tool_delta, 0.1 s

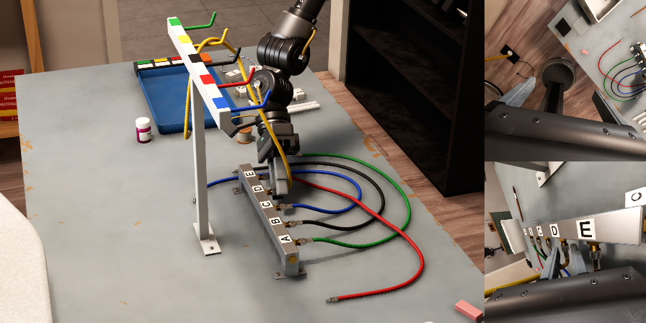R 60 850 1288, 7 67 -74, -22 73 64, 22. L 478 484 969, 0 100 0, -78 0 63, 110. Camera 892, -1 52 85, 100 1 0

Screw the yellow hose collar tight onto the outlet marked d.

R501501501495500500505 L500500500
